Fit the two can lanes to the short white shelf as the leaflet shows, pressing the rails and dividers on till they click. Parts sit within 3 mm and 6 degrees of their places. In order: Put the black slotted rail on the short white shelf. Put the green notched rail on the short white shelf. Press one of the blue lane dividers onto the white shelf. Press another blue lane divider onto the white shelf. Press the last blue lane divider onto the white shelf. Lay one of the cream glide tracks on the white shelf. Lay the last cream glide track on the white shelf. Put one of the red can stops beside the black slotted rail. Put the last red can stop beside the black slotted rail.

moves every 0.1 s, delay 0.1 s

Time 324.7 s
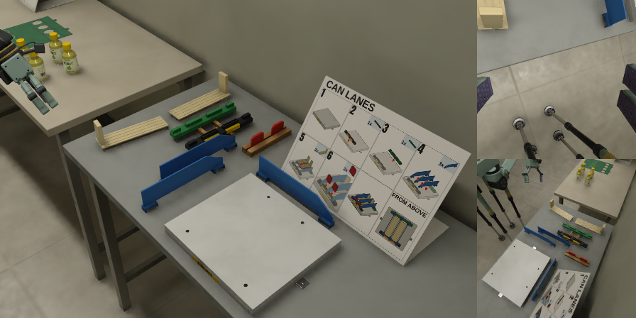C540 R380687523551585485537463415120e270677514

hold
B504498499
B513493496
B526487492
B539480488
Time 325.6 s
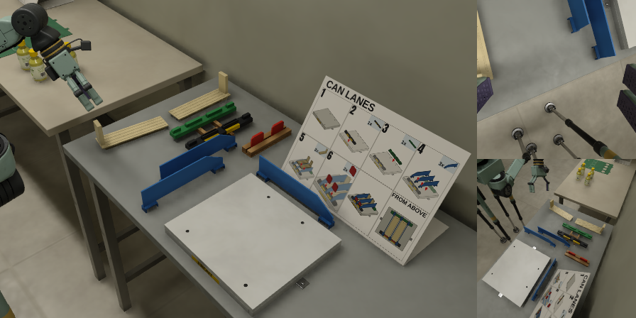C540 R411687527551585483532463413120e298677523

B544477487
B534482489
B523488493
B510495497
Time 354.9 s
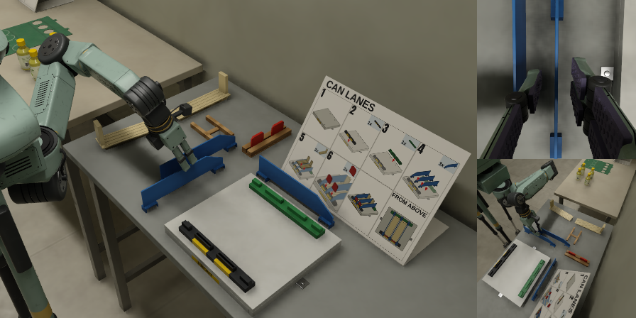C540 R465716503528593525566500425030e385668552

R500521500
R499515500
R499511499
hold
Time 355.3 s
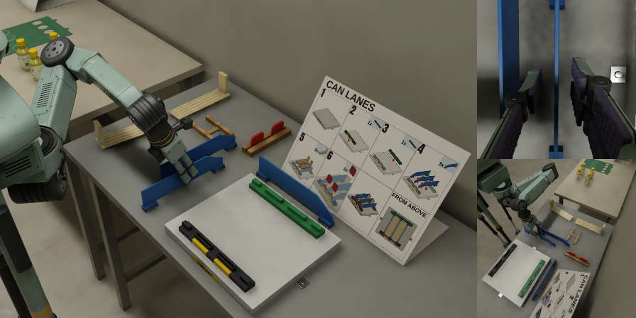C540 R465725503528593525566500425030e385671553

R500502500
hold
R500500500500500501470
hold
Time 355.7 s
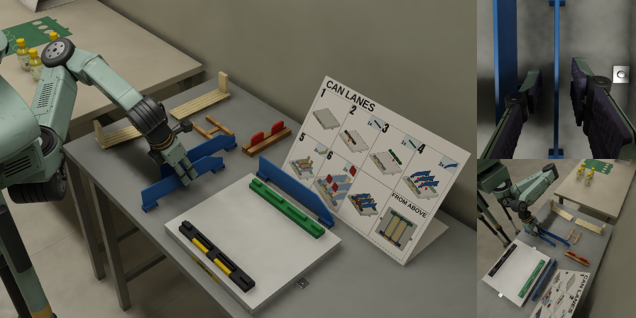C540 R465727503528593525566500425030e386672553

R500500500500500500500
hold
hold
hold
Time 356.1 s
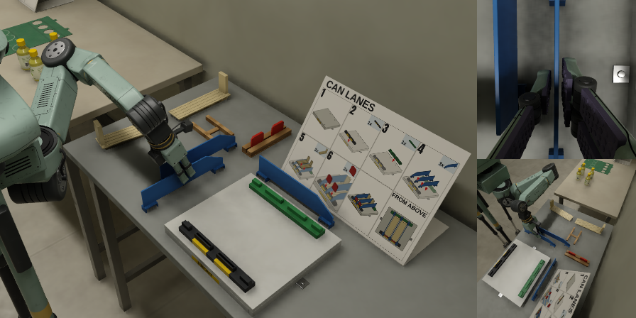C540 R465727503528593525566501425007e386672553

hold
hold
hold
hold
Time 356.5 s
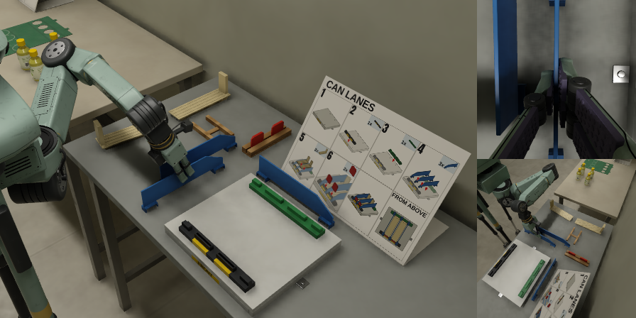C540 R465727503528593525566501425003e386672553

hold
hold
R501486500500501500500
R502471499500502500500
